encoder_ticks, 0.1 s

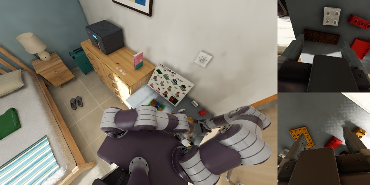R joints 30 47 48 72 2 14 40, 379 -372 79, -1 1 -100, -95 -31 0, 94. L joints -67 69 30 56 0 24 128, 238 -221 37, 1 -1 -100, 87 -49 1, 94. Torso joints 816. Base. Camera 5 27 937, 48 23 -85, 43 -90 0
2388,2584,2590,2865,2065,2209,2508,94,1289,2838,2392,2684,2044,2319,3502,94,816,0,0,2048

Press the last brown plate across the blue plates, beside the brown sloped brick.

2388,2584,2589,2865,2065,2209,2508,94,1285,2858,2394,2675,2044,2306,3511,94,816,0,0,2048
